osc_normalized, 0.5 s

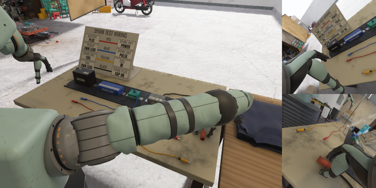R 358 -588 13, -23 9 -97, 32 95 1, 35, tips 12 15 105, 17 63 105, 4 62 104. L 459 83 220, 0 0 -100, -100 0 0, 81, tips 13 10 103, 18 -89 104, 3 -90 105. Base. Camera -166 -334 572, 82 2 -57, 3 -100 1

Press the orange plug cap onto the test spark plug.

[0.000, -0.003, 0.032, 0.000, 0.000, 0.000, 0.46, 0.001, 0.031, -0.004, 0.001, -0.044, 0.000, 0.002, -0.028, 0.001, 0.002, -0.005, -0.001, 0.000, 0.000, 0.000, -1.00, 0.000, 0.000, 0.000, 0.000, 0.000, 0.000, 0.000, 0.000, 0.000, 0.000, 0.000, 0.000]
